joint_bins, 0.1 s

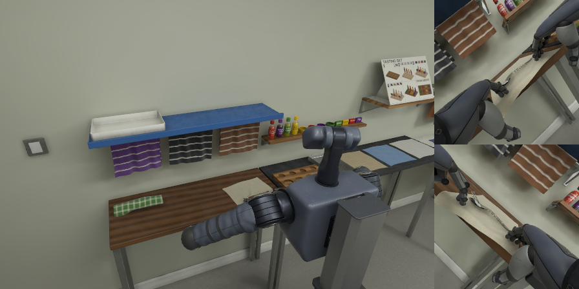R joints 59 46 -104 130 -15 -72 94, 451 -85 843, 40 11 -91, 87 25 42, 81, tips 15 -1 125, 21 95 125, 4 96 126, -13 95 122, -27 95 107. L joints 37 49 -88 135 -24 -75 85, 414 99 842, 43 -10 -90, -88 19 -44, 79, tips 15 1 124, 24 -93 126, 6 -93 125, -10 -41 66, -22 -39 60. Torso joints 682. Base. Camera -568 616 1816, 84 -29 -45, -32 -95 -1

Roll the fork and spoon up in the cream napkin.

127 128 128 129 127 127 128 174 128 128 128 128 128 128 128 128 128 128 128 128 128 128 128 128 128 128 128 128 128 128 169 128 128 128 128 127 128 128 128 128 128 128 128 128 128 128 128 128 128 128
